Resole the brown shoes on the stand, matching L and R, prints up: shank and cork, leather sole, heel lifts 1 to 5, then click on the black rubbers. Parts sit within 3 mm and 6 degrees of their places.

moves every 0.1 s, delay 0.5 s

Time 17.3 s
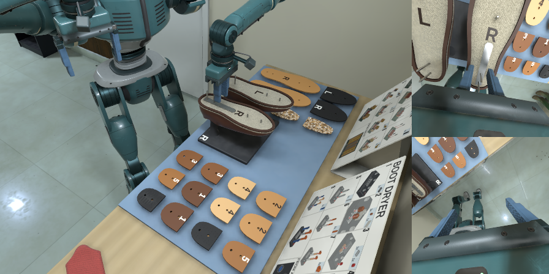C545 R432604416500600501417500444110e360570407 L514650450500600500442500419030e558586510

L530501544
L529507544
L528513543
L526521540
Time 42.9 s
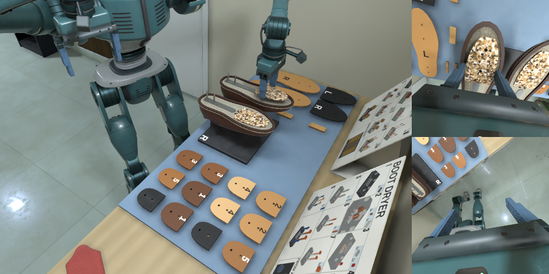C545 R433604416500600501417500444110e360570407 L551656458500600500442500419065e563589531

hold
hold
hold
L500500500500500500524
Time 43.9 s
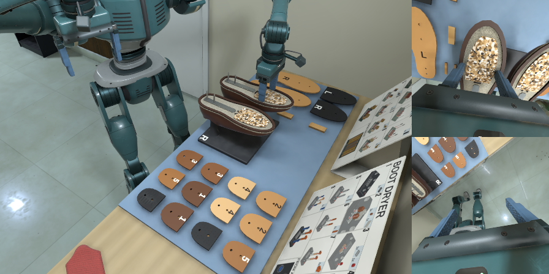C545 R433604416500600501417500444110e360570407 L551658458500600500442500419078e563590531

L501486503
L504482511
L508486523
L513494536
L516502545500499500500
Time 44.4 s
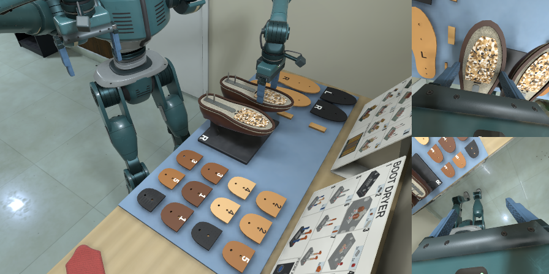C545 R433604416500600501417500444110e360570407 L551658458500600500442500419089e563590531

L517508550
L518512551500499500500
L518514550
L518514550501498500500
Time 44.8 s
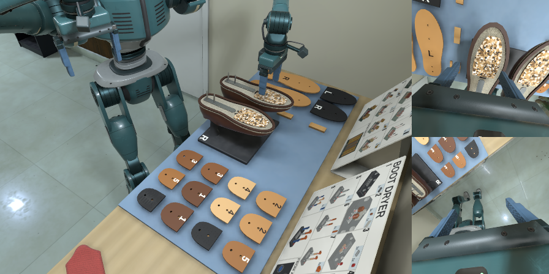C545 R433604416500600501417500444110e360570407 L554652465500600500442500419089e563589542

L518514550
L518515549
L518516549500499500500
L518516549500498500500
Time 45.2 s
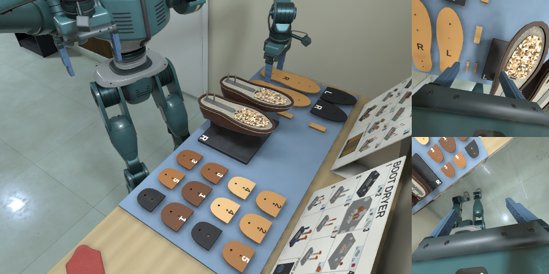C545 R433604416500600501417500444110e360570407 L562655486500600499443499418089e559594564

L517519548e475509528
L517522546500499500500
L515525542500499500500
L513528537
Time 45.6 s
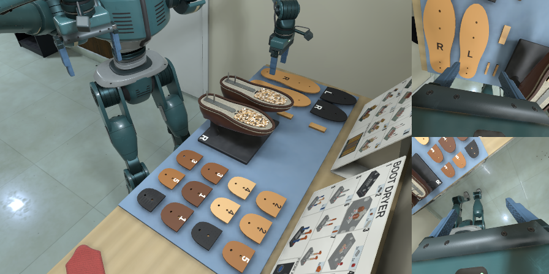C545 R433604416500600501417500444110e360570407 L570662508500600500444499417089e550597582

L511529528501499499500
L507528519
L504524511
L502517504
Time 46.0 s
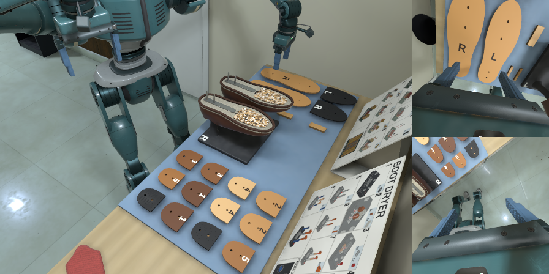C545 R433604416500600501417500444110e360570407 L578670528499600499446499416089e541600593

L501511501e502502498
L500506500e501502499
L500503499e501501499
Le500500500
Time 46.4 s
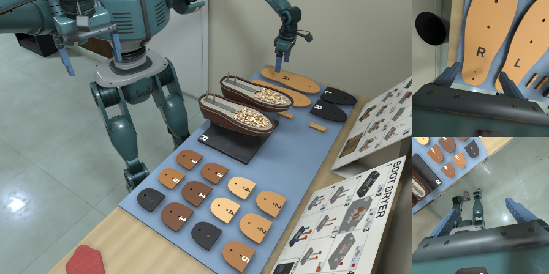C545 R433604416500600501417500444110e360570407 L583683539500600500447500415089e540599594

hold
hold
hold
hold
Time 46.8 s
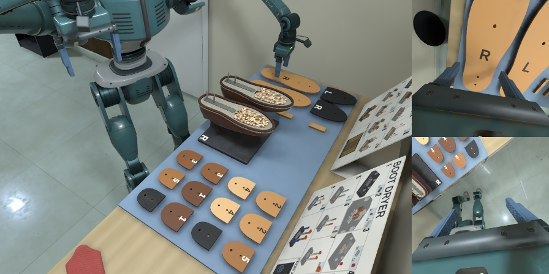C545 R433604416500600501417500444110e360570407 L583687540500600500447500415089e541600593

L500506500500500501500
L500511500
L500513500
L499511500
L499509500
